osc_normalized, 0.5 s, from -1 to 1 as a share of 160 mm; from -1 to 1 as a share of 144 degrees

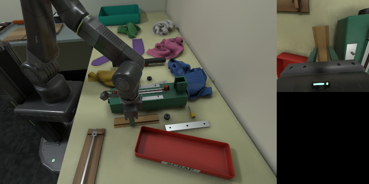R 515 -180 17, 0 0 -100, -20 98 0, 38. Base. Camera 597 -527 529, -10 70 -71, 99 10 -4

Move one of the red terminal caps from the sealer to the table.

[0.132, 0.121, 0.509, 0.000, 0.000, 0.000, 0.36, 0.000, 0.000, 0.000]
